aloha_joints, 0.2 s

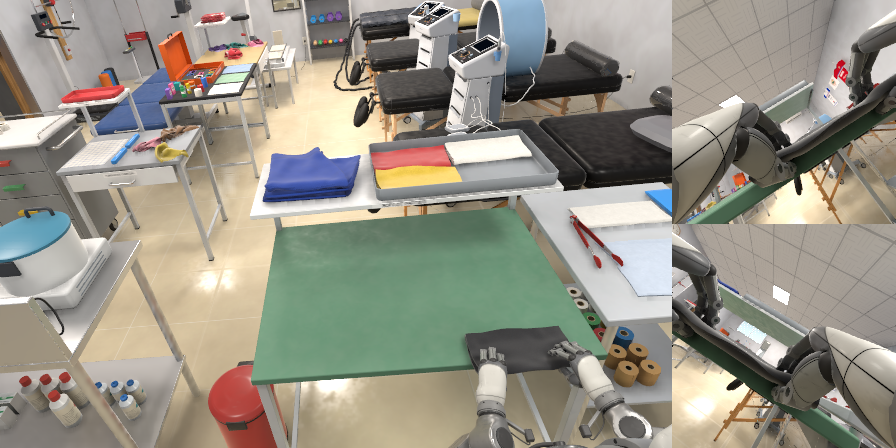R joints 21 33 -71 94 -78 -61 116, 564 -51 10, 84 16 -52, 51 10 86, 14, tips 16 34 134, 26 63 136, 7 64 137, -11 63 132. L joints 17 42 -64 95 -87 -49 130, 573 117 10, 82 -26 -51, -49 14 -86, 15, tips 16 -33 134, 25 -64 136, 7 -65 136, -11 -62 132. Torso joints 682. Base. Camera -148 493 1028, 82 0 -57, -7 -99 -10
[0.297, 0.738, -1.112, 1.654, -1.525, -0.848, 2.274, 0.14, 0.016, -0.033, 0.134, 0.025, -0.064, 0.136, 0.007, -0.065, 0.136, -0.011, -0.062, 0.132, 0.359, 0.568, -1.245, 1.643, -1.359, -1.064, 2.023, 0.13, 0.016, 0.034, 0.134, 0.026, 0.063, 0.136, 0.007, 0.064, 0.137, -0.011, 0.063, 0.132, 0.682, 0.000, 0.000, 0.000]

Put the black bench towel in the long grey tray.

[0.294, 0.742, -1.111, 1.658, -1.524, -0.849, 2.272, 0.00, 0.017, -0.037, 0.134, 0.025, -0.056, 0.135, 0.007, -0.058, 0.135, -0.011, -0.056, 0.131, 0.355, 0.569, -1.246, 1.647, -1.357, -1.066, 2.020, 0.00, 0.016, 0.032, 0.134, 0.025, 0.056, 0.135, 0.007, 0.056, 0.136, -0.011, 0.056, 0.131, 0.682, 0.000, 0.000, 0.000]
